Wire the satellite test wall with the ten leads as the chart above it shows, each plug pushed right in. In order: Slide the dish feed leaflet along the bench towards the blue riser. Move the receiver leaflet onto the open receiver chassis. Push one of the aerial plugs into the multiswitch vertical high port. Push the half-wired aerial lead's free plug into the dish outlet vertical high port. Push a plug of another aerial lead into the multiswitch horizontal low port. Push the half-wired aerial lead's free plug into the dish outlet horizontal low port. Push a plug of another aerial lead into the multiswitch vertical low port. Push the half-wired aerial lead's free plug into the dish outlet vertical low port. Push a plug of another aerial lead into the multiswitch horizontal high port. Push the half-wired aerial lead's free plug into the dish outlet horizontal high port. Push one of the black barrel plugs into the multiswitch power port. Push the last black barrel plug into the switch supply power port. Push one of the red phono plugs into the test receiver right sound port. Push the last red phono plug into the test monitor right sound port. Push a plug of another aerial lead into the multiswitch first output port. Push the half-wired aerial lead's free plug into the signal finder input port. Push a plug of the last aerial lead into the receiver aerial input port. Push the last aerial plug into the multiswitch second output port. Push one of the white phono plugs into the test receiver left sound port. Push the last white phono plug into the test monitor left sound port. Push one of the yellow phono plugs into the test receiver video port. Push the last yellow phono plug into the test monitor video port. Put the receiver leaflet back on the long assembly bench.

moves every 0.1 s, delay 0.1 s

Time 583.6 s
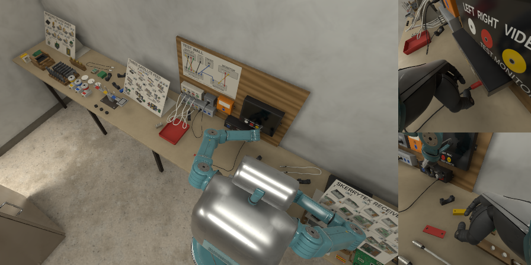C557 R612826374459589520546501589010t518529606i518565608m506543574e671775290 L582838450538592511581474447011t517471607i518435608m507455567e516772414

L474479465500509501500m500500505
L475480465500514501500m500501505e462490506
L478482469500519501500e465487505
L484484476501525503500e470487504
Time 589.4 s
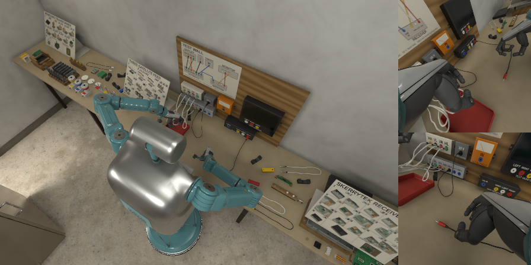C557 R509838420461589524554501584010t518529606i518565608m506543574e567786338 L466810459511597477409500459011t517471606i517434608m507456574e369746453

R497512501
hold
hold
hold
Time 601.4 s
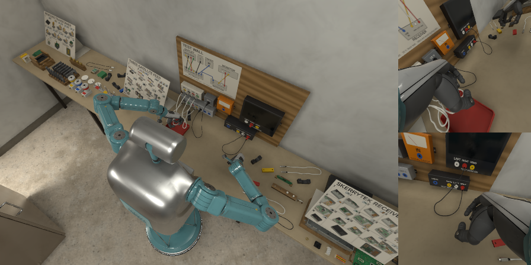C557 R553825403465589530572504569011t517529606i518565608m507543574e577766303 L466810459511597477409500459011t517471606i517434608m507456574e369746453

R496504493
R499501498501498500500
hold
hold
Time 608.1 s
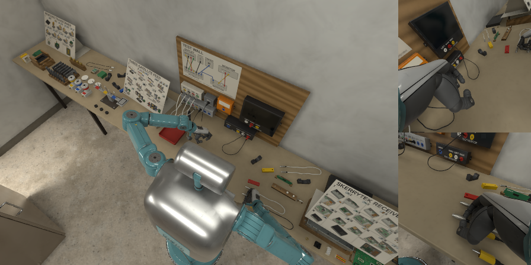C557 R578857359461589523550500586000t518535606i519556607m507544567e612781268 L511810431511597477409500459011t517471606i517434608m507456574e414746424

R500491501500499501500e504494500
R499482502t501510494i502490494m500501498e506490499
R499471503502498502500t501507496i502493496
R499459506503496505500m500501499
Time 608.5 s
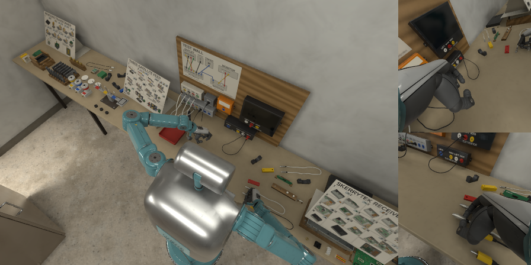C557 R578853359460589522550501587000t518535606i519556607m507544563e614778269 L511810431511597477409500459011t517471606i517434608m507456574e414746424

R498449509504492508500
R495443512503488510500t501509496i501492496
R493445513501486510500t501512494i501489494
R493452513499485508500t501514493i501487492
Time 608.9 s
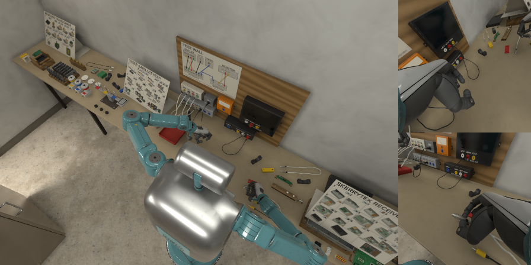C557 R576832363449583521540501592000t518535606i520556607m507545563e620766269 L511810431511597477409500459011t517471606i517434608m507456574e414746424

R493458512497485507500t502515491i501485490
R493457511497485507500t503517490i503484489
R491448512497485507500t502518489
R490439512497486508500t502519488i503482488
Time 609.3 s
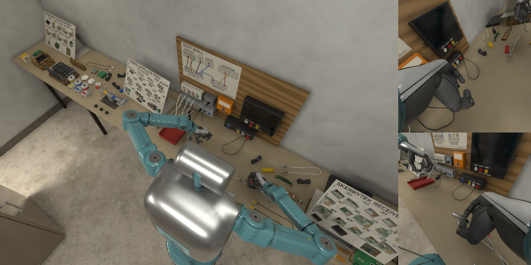C557 R573812367437578506519507598000t518535606i519556608m507545563e625756275 L511810431511597477409500459011t517471606i517434608m507456574e414746424

R491434510499492509500
R494433508502498509500e503482505
R496434506503502508500
R497434506502505507500
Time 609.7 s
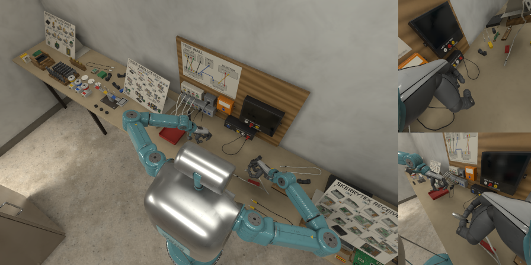C557 R569785372429570498506509599000t518535606i519555608m507545563e628749280 L511810431511597477409500459011t517471606i517434608m507456574e414746424

R498434506501508505500
R499434506500510503500
R500435505499511502500
R502440503499512501500e501476508
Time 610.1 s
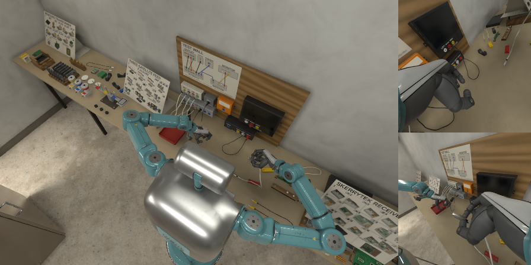C557 R568756374424565507516508598000t518536606i519555608m507545563e628741281 L511810431511597477409500459011t517471606i517434608m507456574e414746424

R506450500499513499500
R510461495499515498500
R514472491498516498500
R516479488498516498500
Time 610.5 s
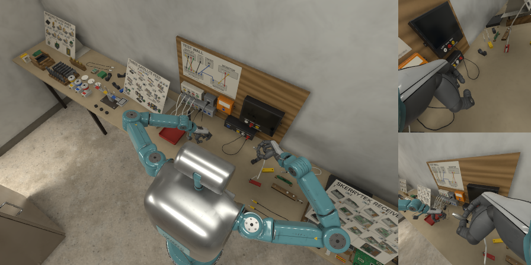C557 R571734375428566521535509593000t518536606i519556608m507545563e628732283 L511810431511597477409500459011t517471606i517434608m507456574e414746424

R517482488498516497500
R517483488497516497500t502515491i503485490
R517482488497516497500t502512494i502488493m500501499
R517482488497516497500t502514493i503487492
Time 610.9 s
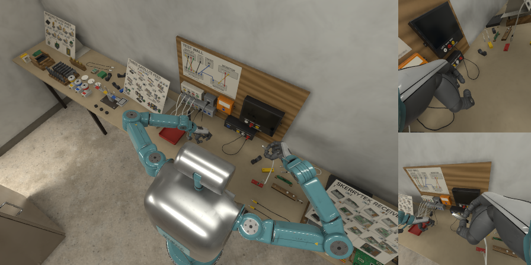C557 R579725369438570536559511580000t518535606i519555608m507545563e627727278 L511810431511597477409500459011t517471606i517434608m507456574e414746424

R517482487497516498500t502516491i503485490
R516482488496516498500t502518490i504484489m500500501
R515483489496515498500t502519488i504482487
R514485490497514498500
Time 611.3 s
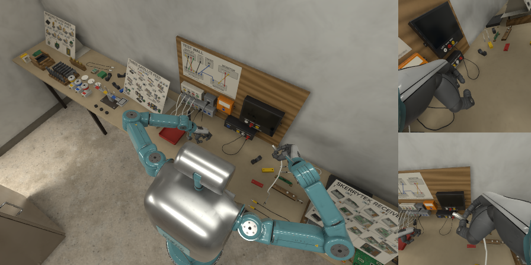C557 R587717364451574546577512563000t518536606i519556608m507546562e626722279 L511810431511597477409500459011t517471606i517434608m507456574e414746424

R511489492497510498500t502517490i504483489
R506493495498506499500t501513493i502487492m500500499
R503497498499503500500t501509495i502491494
hold
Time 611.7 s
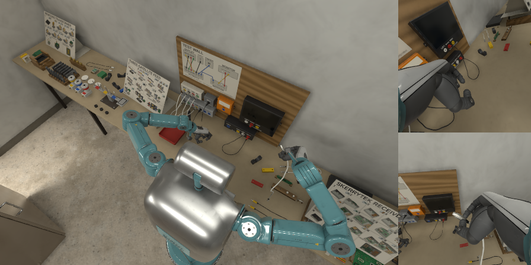C557 R591713362458576550585513551000t518535606i520556608m507546562e625719280 L511810431511597477409500459011t517471606i517434608m507456574e414746424

Ri500491494
hold
hold
hold
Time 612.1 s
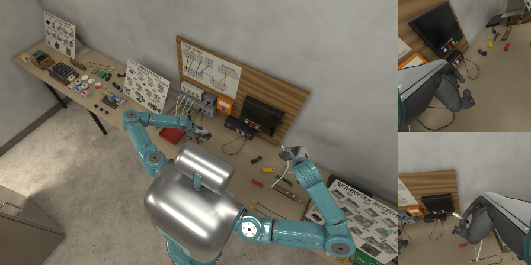C557 R592713362458576550585513551000t518535606i519556608m507545562e625719280 L511810431511597477409500459011t517471606i517434608m507456574e414746424

hold
R499500500
hold
hold
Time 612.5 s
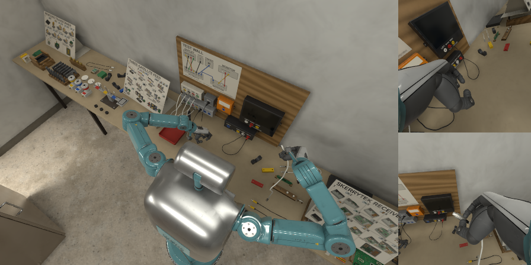C557 R591713362458576550585513551000t518535606i519556608m507545562e625719280 L511810431511597477409500459011t517471606i517434608m507456574e414746424

hold
B500501500
B501505500
B502512500
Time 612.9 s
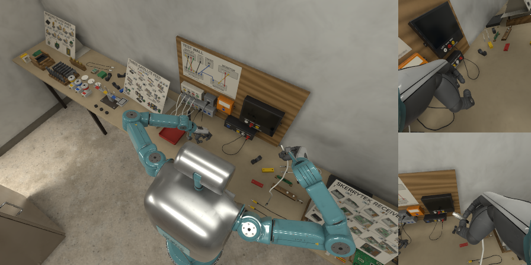C557 R591713362458576550585513551000t518535606i519556608m507545562e625719280 L511810431511597477409500459011t517471606i517434608m507456574e413746424

B502520500
B503527500
B504534500
B505541500
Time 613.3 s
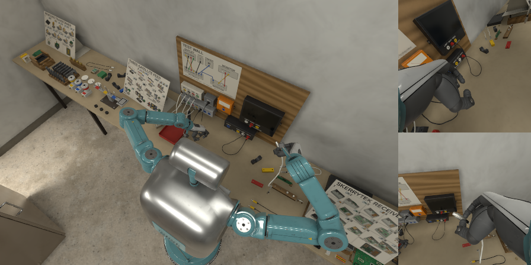C557 R585713367458576550585513551000t518535606i519556608m507545562e619719285 L505810436511597477409500459011t517471606i517434608m507456574e407746429

B506547500
B507552500
B507557500
B508561500
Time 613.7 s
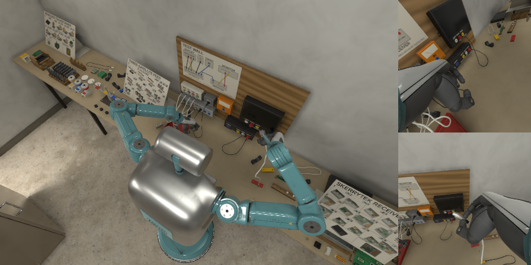C557 R569713380458576550585513551000t518535606i519556608m507545562e603719299 L489810449511597477409500459011t517471606i517434608m507456574e392746443

B508564500
B508566500
B509567500
B509568500
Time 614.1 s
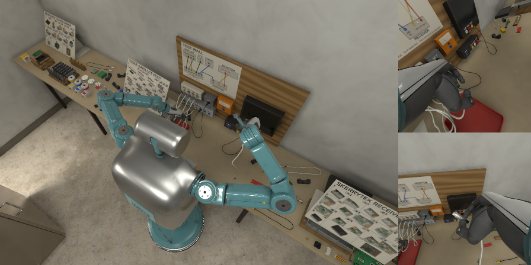C557 R547713399458576550585513551000t518535606i519556608m507545562e581719318 L467810468511597477409500459011t517471606i517434608m507456574e370746462

B509568500
B508567500
B508564500
B508561500
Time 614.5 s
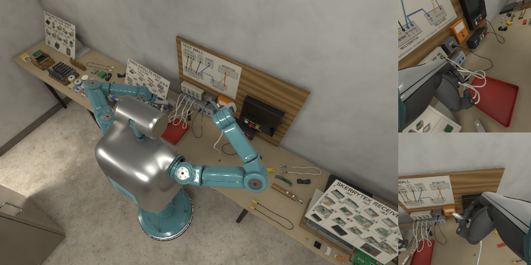C557 R524713420458576550585513551000t518535606i519556608m507545562e558719338 L443810489511597477409500459011t517471606i517434608m507456574e346746482

B507558500
B507554500
B506548500
B505542500
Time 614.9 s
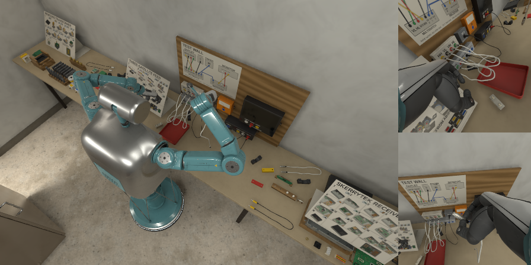C557 R503713437459576550585513551000t518535606i519556608m507545562e538719355 L423810506511597477409500459011t517471606i517434608m507456574e326746499

B505536500
B504529500
B503522500
B502514500
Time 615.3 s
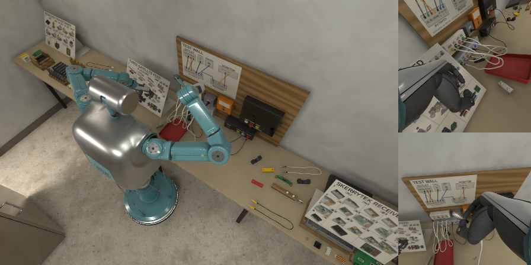C557 R491713448459576550585513551000t518535606i519556608m507545562e525719366 L410810517511597477409500459011t517471606i517434608m507456574e313746510

B501507500
hold
hold
hold
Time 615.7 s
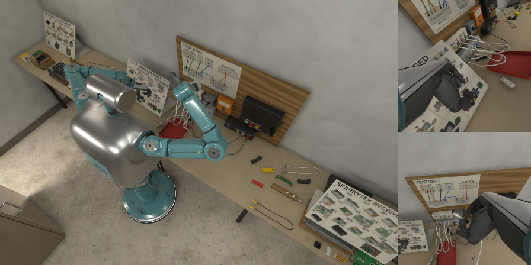C557 R488713451459576550585513551000t518535606i519556608m507545562e522719369 L408810519511597477409500459011t517471606i517434608m507456574e310746513

Rt500509496m500500501
hold
hold
hold
